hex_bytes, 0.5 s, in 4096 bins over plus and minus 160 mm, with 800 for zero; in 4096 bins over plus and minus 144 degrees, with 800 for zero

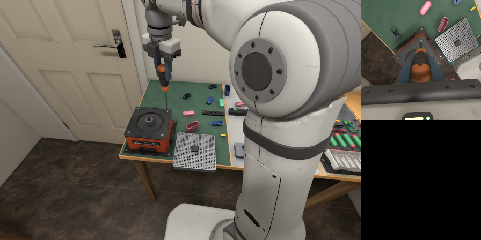R -56 305 483, 0 100 0, 79 0 -61, 31. Base. Head 8 48. Camera 579, 0 74 67, 100 0 0

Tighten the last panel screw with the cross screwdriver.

80981D8578007FF5A3CDB800800800800800
